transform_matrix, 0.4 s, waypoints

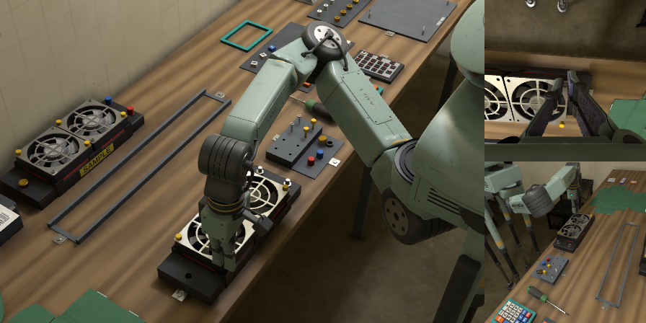R 488 225 84, 0 0 -100, -13 99 0, 8. Base. Camera 20 813 1025, 43 -59 -68, -80 -60 1
matrix: -0.991 -0.135 0.003 0.488 -0.135 0.991 0.001 0.225 -0.003 0.001 -1.000 0.084; gripper: 0.008
base: 0.000 0.000 0.000

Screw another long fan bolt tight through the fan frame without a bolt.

matrix: -0.656 0.754 0.002 0.490 0.754 0.656 -0.003 0.231 -0.004 0.000 -1.000 0.081; gripper: 0.000
